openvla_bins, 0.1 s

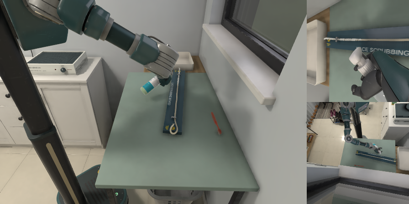R 45 -166 1157, -39 -22 89, 70 56 45, 14, tips 9 19 123, 21 69 128, 6 26 81, -8 23 86, -17 26 91. Base. Camera 638, -1 -81 -58

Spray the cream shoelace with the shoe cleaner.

128 128 127 128 130 129 30 128 128 128 128 128 128 128 128 128 128 128 128 128 128 128 128 128 128
